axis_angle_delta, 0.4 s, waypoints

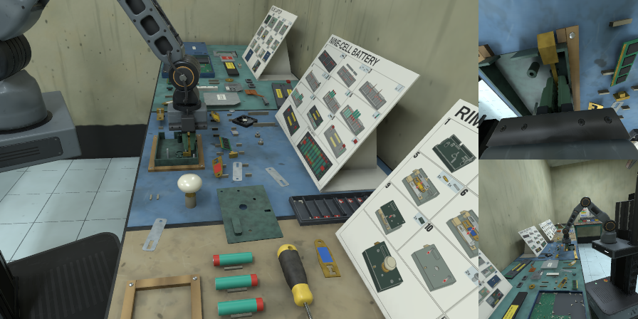R 429 -206 822, 1 0 -100, 92 -38 1, 5. Base. Camera 135 -906 1225, 47 72 -51, 85 -52 4

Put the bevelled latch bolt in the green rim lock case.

position: 0.0 0.0 0.0; rotation: 0.29 0.96 0.00 0.3; gripper: 2.0
